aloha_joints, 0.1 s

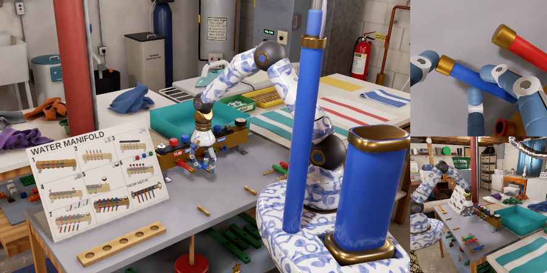R joints -35 35 4 101 -3 44 16, 436 288 73, 0 0 -100, 91 41 0, 38, tips 0 -54 147, 13 3 148, -14 3 149. Torso joints 579. Base. Camera -983 645 856, 88 -23 -41, -24 -97 2
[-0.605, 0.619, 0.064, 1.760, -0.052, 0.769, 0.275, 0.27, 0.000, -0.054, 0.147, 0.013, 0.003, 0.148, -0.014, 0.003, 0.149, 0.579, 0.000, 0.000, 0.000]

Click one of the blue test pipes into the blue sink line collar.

[-0.601, 0.625, 0.064, 1.739, -0.052, 0.783, 0.271, 0.17, 0.000, -0.053, 0.147, -0.004, 0.000, 0.141, 0.003, 0.001, 0.141, 0.579, 0.000, 0.000, 0.000]
